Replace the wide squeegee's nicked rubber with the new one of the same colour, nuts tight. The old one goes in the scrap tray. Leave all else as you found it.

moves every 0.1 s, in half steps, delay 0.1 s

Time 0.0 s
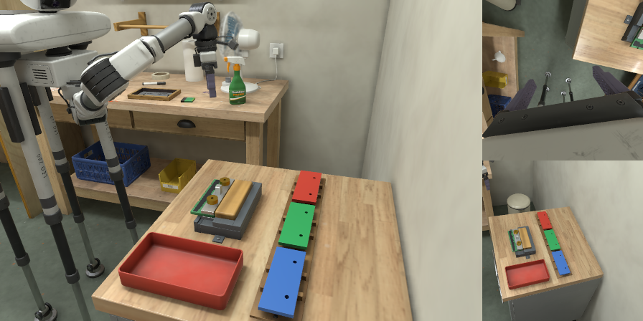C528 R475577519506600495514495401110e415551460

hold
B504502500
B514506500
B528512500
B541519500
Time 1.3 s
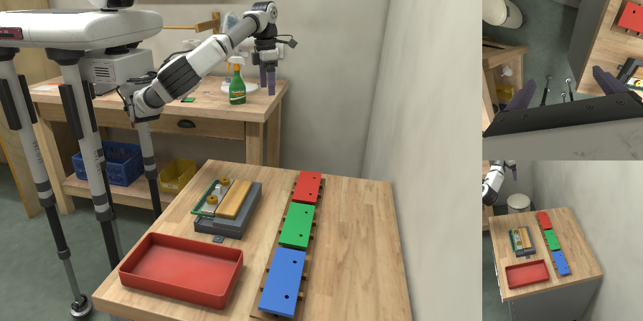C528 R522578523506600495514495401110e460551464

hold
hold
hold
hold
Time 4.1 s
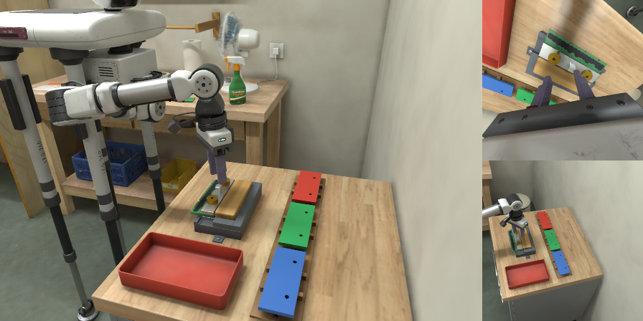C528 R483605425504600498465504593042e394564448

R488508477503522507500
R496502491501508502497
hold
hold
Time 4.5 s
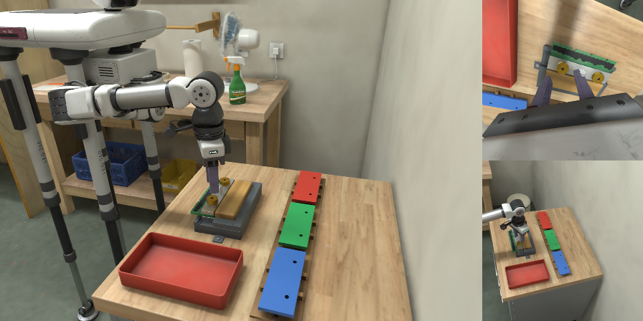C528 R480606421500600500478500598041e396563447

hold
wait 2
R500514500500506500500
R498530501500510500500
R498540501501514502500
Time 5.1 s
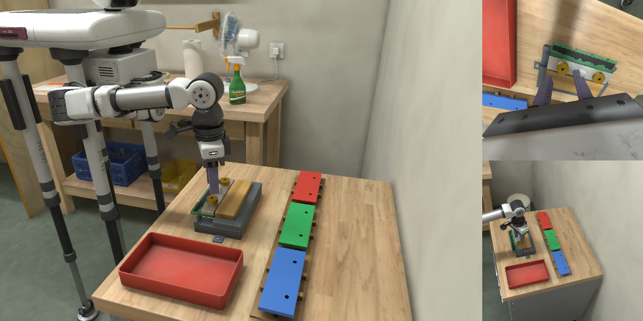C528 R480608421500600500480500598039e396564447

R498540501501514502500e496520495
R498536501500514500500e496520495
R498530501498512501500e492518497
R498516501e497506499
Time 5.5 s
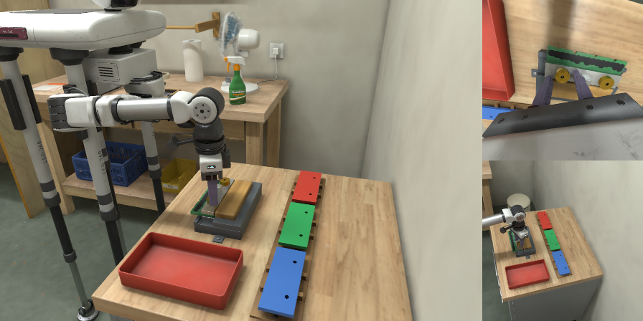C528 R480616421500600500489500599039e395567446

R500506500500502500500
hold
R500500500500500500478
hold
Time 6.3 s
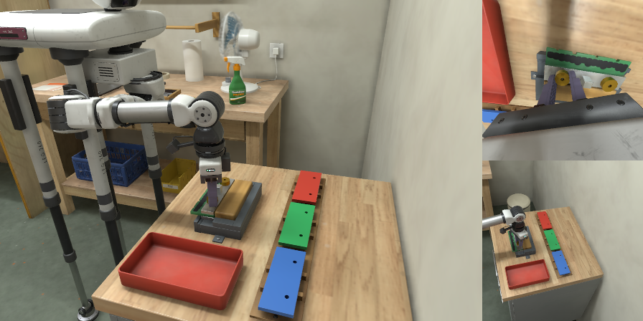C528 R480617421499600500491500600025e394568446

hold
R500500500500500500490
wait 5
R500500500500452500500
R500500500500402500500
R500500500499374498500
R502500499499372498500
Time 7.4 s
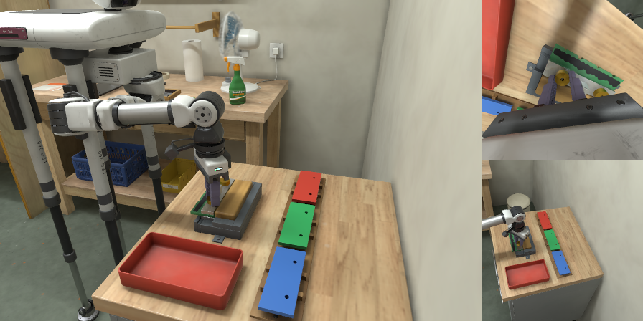C528 R480617421499600500451500587025e394570446

R502500499499372498500
R502500499499372498500
R502498499499374498500
R502500499499374498500e498498501
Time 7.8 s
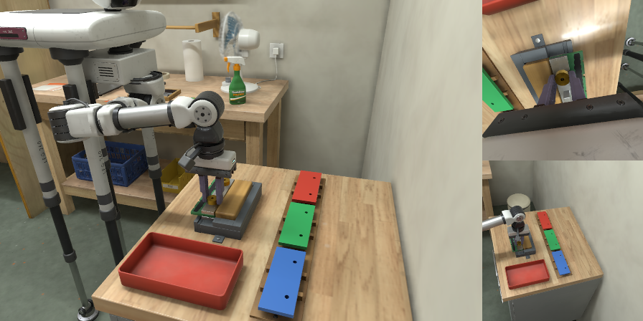C528 R480617421499600499402499518025e395574445

R502498499499372498500
R504498498501372497500
R504498498501372497500
R504498498501372497500e501490502
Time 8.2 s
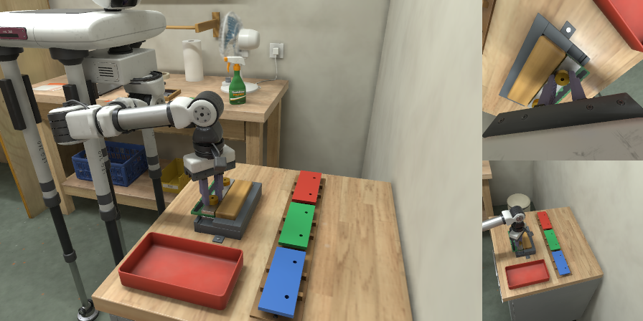C528 R479617421499600500423499436025e395575445

R504498498501372497500
R504498500501372497500
R504498500501372497500
R504498500501372497500e501488502
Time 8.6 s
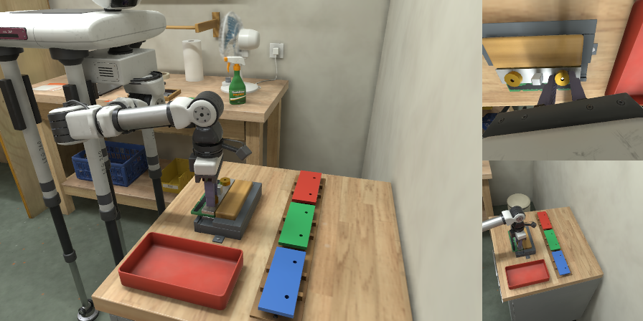C528 R479617421499600500501500400025e395575445

R505498502501374497500
R505498502501374497500
R505498502501372497500
R503498503501372497500e499490503
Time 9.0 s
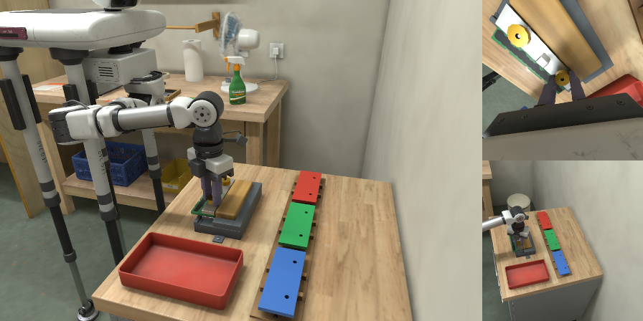C528 R480617421499600500577500436025e395575445

R503498503502372499500e500480504
R503498503502372499500
R502498504502372499500
R501498502502372499500e496494502
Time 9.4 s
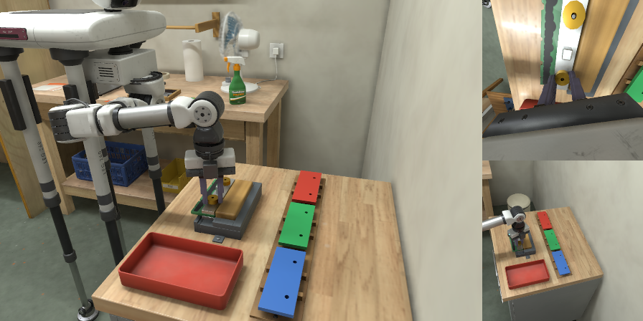C528 R480617420499600500598501519025e395574445

R501498502502372499500
R501498502502380499500
R501498502502422499500
R501498502502466499500
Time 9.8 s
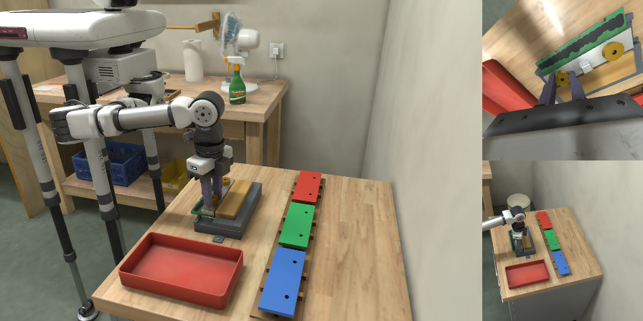C528 R480617421499600500551501586025e395574445

hold
hold
R500498500502504499510
R500498500502512499509
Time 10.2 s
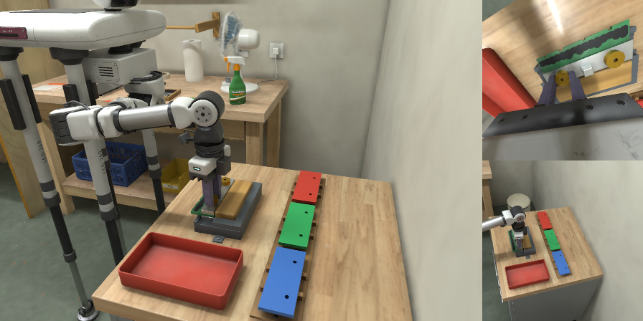C528 R480617421499600500546501589025e395575445

R500498500502550499500
R500500500502592499500e498478505
R500502500501618502500
R498500501501622502500
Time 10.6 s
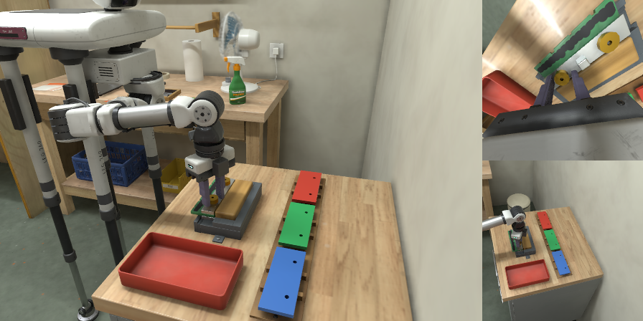C528 R480617421500600500578500562034e395573445

R500500500500622500500
R498500501500622500500
R500500500502622499500
R500500500502622499500
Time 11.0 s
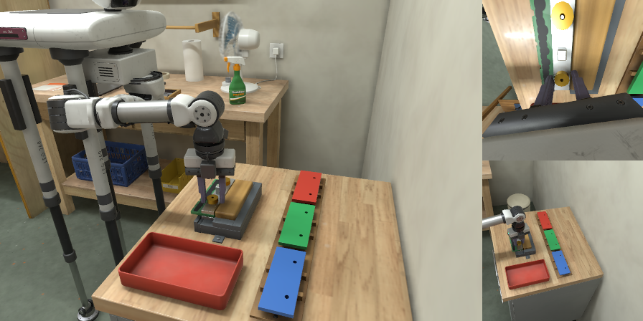C528 R480617421500600500599500483034e394568446

R500500500500622500500
R500500500501622502500
R500500500501622502500
R500500500500622500500e500486504
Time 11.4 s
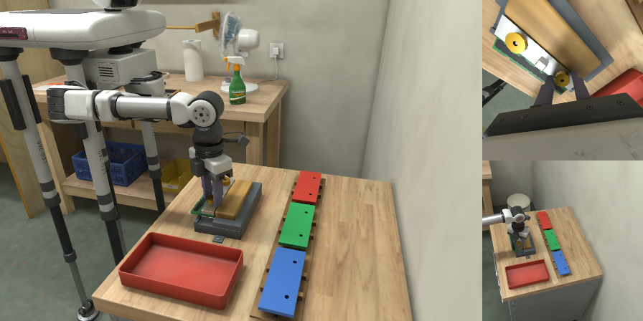C528 R480617421500600501553500415034e394563448

R500500500500620500500e498498501
R500500500500620500500
R500500500500622500500e499506498
R501498502500622500500
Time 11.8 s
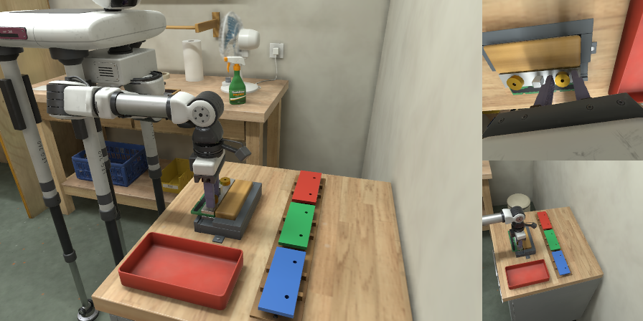C528 R480617421500600500472500404034e394560449

R500500500502622499500e499506498
R499500498501622502500e502502499
R500502500501622502500
R500500500501622502500e501506497
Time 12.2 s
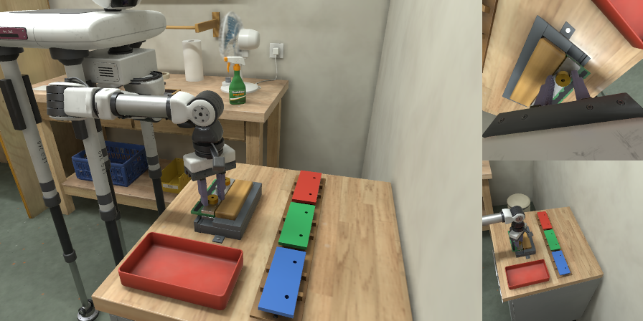C528 R480617421500600500410500457034e394561449

R500498500500622500500
R500500500500622500500e501494502
R500500500501622502500e502502499
R501500502500622500500
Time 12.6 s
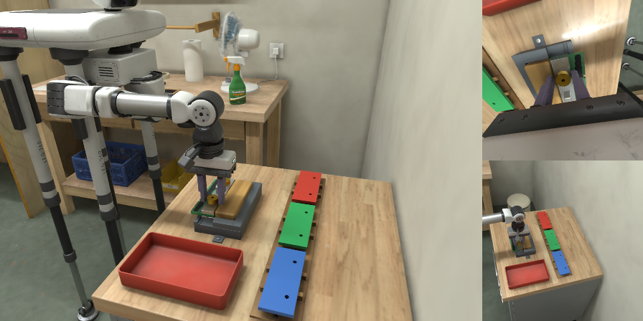C528 R480617421500600499408500539034e394560449

R500502500500622500500e502490504
R500500500501614502487
R500500500502572499500
R500500500500520500500
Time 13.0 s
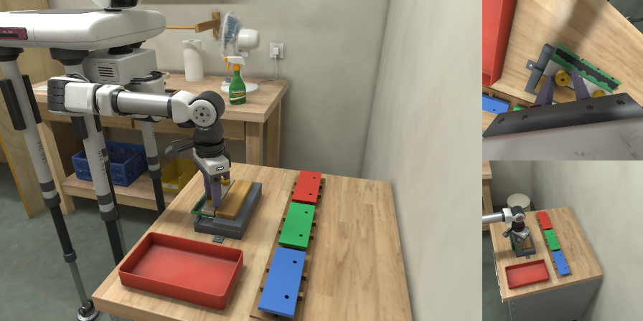C528 R480617421499600500464500593034e395559449

R500500500500456500500
R502498499500408500500
R500498500499382498500
R500498500499376498495
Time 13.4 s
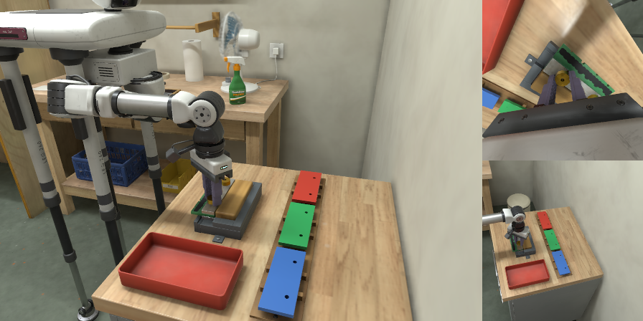C528 R480617421499600500433500575025e395560449

R500498500499376498500
R502498499499378498500
R502498499499378498500
R502498499499376498500
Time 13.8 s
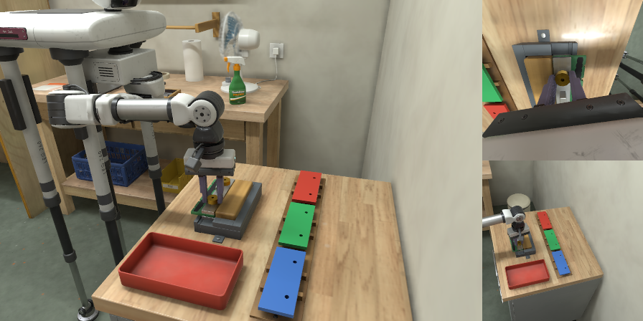C528 R480617421499600500400499499025e394565447

R502498499499376498500
R502498499499376498500
R502498499501378497500
R502498499501378497500
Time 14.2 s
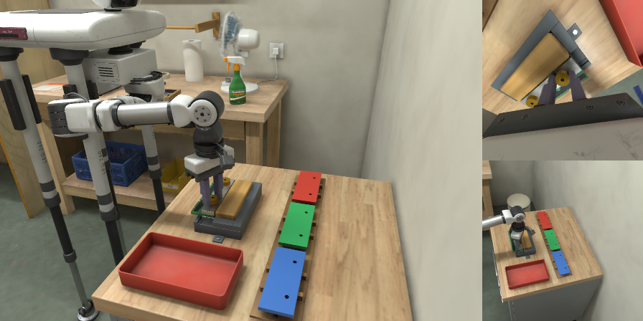C528 R480617421499600500435499424025e394570446

R502498499501378497500
R503498501501376497500
R503498501501376497500e498496501
R503498501501378497500
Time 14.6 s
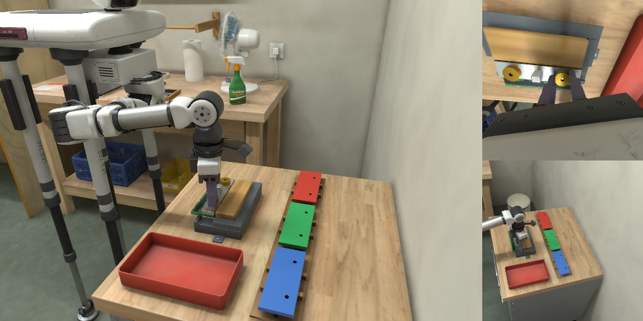C528 R480617421499600500514500401025e395575445

R503498501501378497500
R503498501501376497500e504506498
R503498501499376498500e497488503
R503498501499378498500
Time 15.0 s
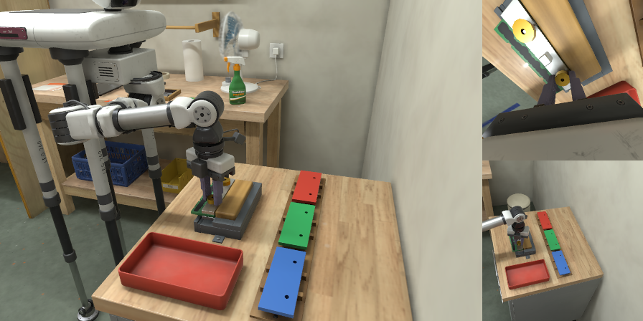C528 R480617421499600501584501445025e395575445

R503498501499378498500
R503498501501376497500e504504498
R501498502501376497500e497486503
R501498502499378498500
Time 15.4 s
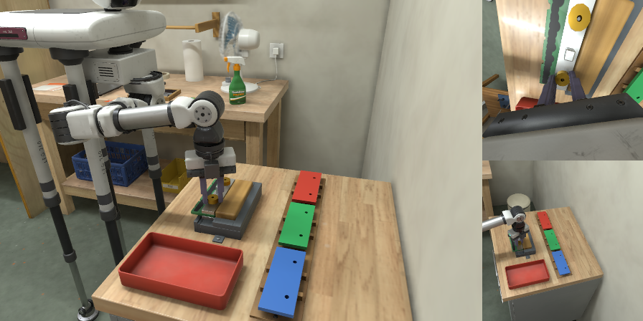C528 R480617421499600500596501526025e395575445

R500498500499378498500
R500498500500384500500
R500498500500424500500
R500498500500468500500
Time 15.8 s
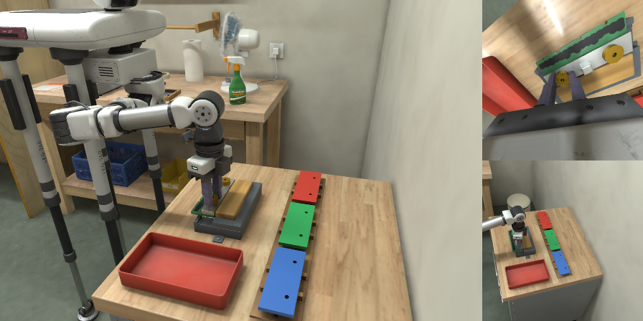C528 R480617421499600500548500588025e395575445

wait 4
R500496500
R498496501
hold
hold
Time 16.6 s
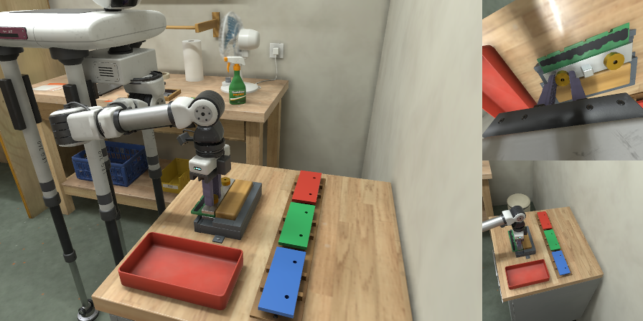C528 R480617421499600500542501591025e395576444

hold
R500496500502502499510
R500496500502512499509
R500496500500550500500
R500496500500592500500
R500498500500616500500
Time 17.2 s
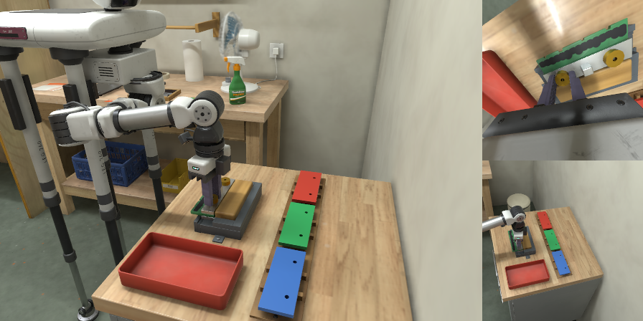C528 R480617421499600500554500584029e395575445

R500502500502622499500
R500502500502622499500
R500500500502622499500
R500498500501622502500e498466510
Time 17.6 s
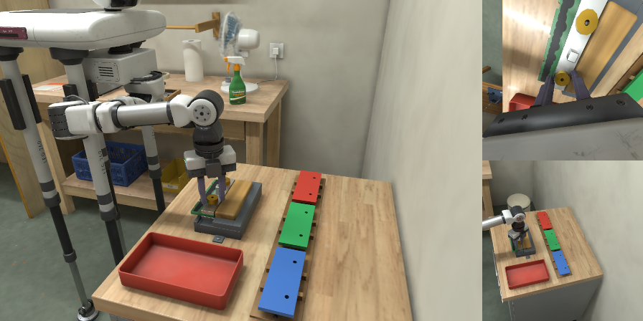C528 R480617421500600500598500518034e394571446

R500500500501622502500
R500500500500622500500
R500500500500622500500
R500500500500622500500
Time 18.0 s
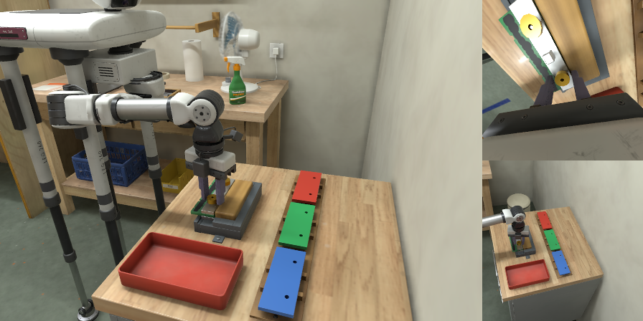C528 R480616421500600500579500439034e394565447

R500500500500622500500
R500500500500620500500e499492503
R500500500502620499500e502500499
R500500500502622499500e500498500
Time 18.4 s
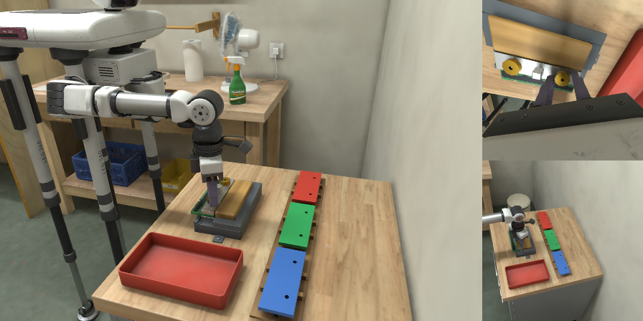C528 R480616421500600500507500400034e394560449

R500500500501622502500e497506499
R500500500501622502500
R500502500500622500500e502502499
R500498500500622500500e500500500
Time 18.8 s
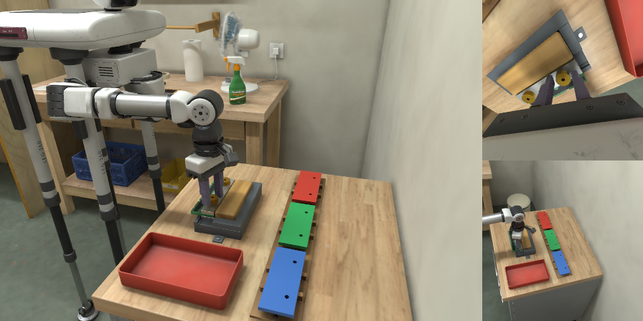C528 R480617421500600500430500428034e394561449

R498500501500622500500
R500500500501622502500e502500499
R500500500501622502500e502502499
R502500499502622499500e502500499
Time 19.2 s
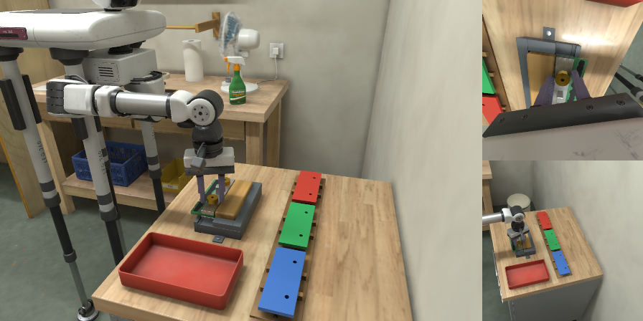C528 R480616421500600499400500505034e394560449

R500500500500622500500e499504498
R498498501501622502500
R500502500501614502487
R500500500500572500500
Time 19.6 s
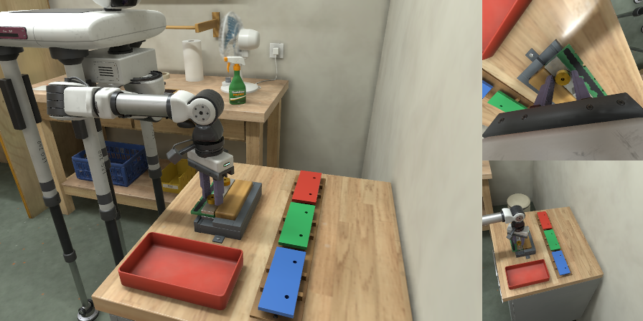C528 R480616421500600500437500578034e394561449

R500500500500520500500
R500500500500456500500e498518495
R500500500500408500500
R500500500499382498500
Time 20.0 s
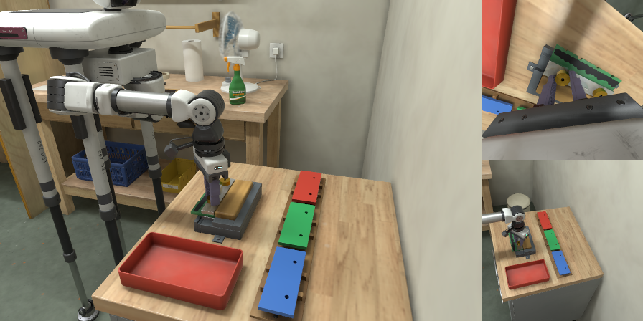C528 R480616421499600500454500589027e395559449

R500500500499378498500
R502500499499378498494
R502500499500378500500
R502500499499378498500
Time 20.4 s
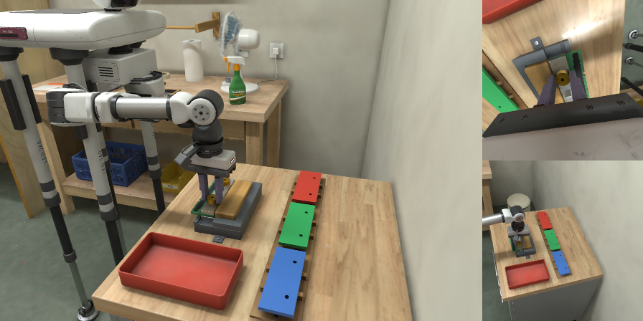C528 R480616421500600500404500527026e394565447

R500500500499378498500
R500500500499378498500
R500500500500378500500
R500498500500378500500
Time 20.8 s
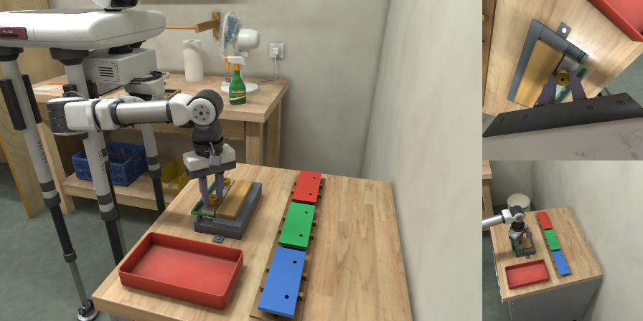C528 R480616421500600500416500446026e394570446

R500498500499378498500
R500498500499378498500e501512497
R500498500499378498500e498498501
R500498500500378500500
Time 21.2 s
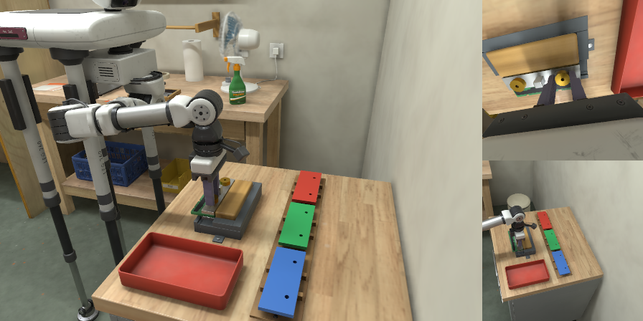C528 R480616421501600500484500401026e394574445

R500498500500378500500
R500498500499378498500e502500499
R500498500499378498500e495486504
R500498500499378498500
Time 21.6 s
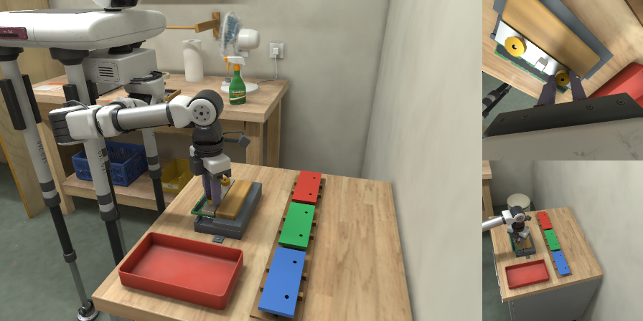C528 R480616421500600501563500422026e395574445

R500498500500378500500
R501498502500378500500e502500499
R501498502499378498500e497486503
R500498500499376498500
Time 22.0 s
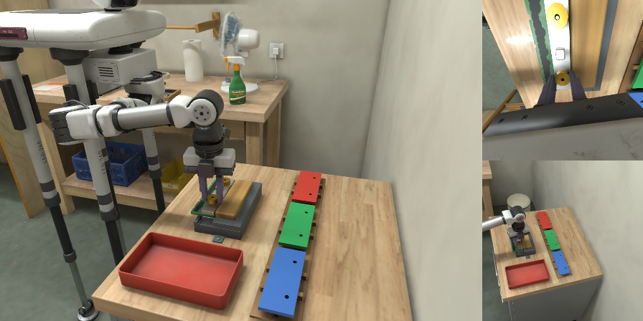C528 R480616421500600501600500495026e395574445

R500498500500378500500
R500498500500378500500
R500498500499386498500
R500498500499424498500
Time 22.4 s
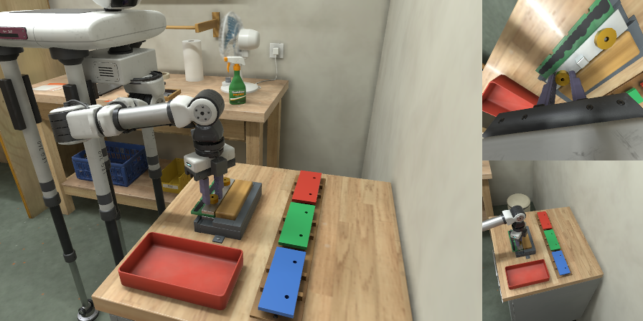C528 R480616421499600501570500572026e395575445

R500498500500468500500
hold
hold
R500498500500502500510
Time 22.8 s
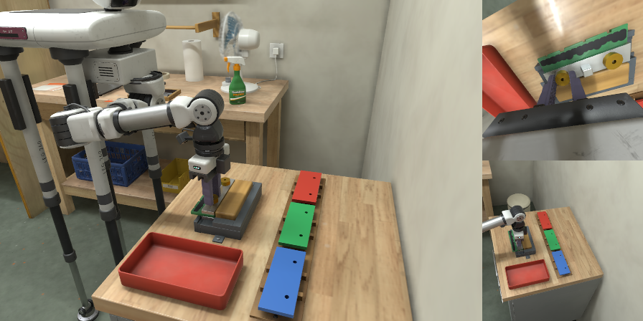C528 R480616421499600500542500591026e395577444

R500498500500512500508
R500500500500550500500
R500500500500592500500
R500500500500616500500
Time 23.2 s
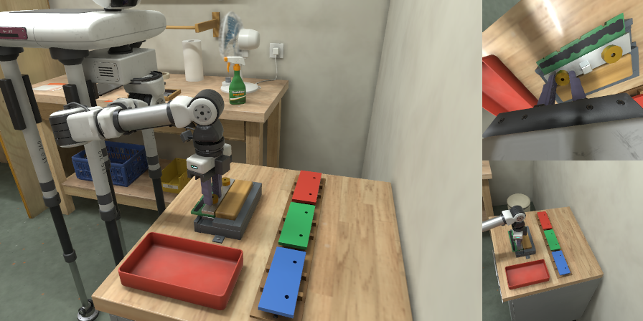C528 R480616421500600500561500579029e395576444

R498500501501622502500
R500500500501622502500
R500500500500622500500
R500502500500622500500e495472509
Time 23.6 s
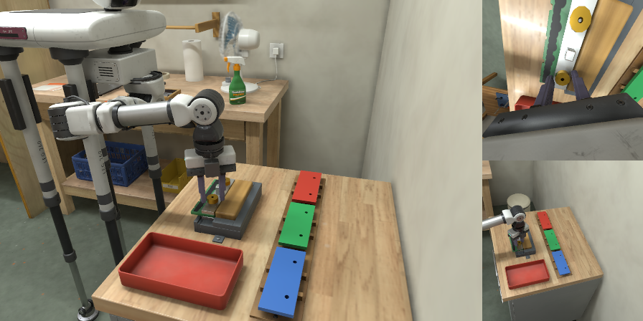C528 R480616421499600500600501508034e395572445

R500500500500622500500
R500500500502622499500
R500500500500622500500
R500502500500622500500
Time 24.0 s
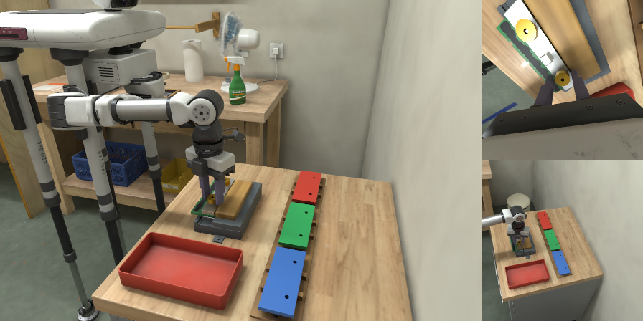C528 R480616421500600501572500431034e394567447

R501500502500622500500
R500500500502622499500
R500500500500622500500e499492503
R500500500501622502500
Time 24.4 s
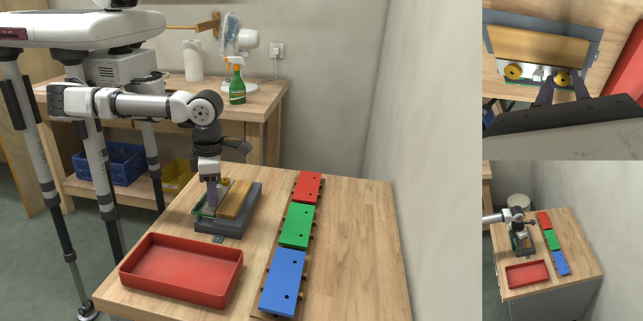C528 R480616421501600500496500400034e394561449

R500502500501620502500e501492502
R500500500500620500500e499504498
R500500500500622500500
R500502500500622500500e502502499
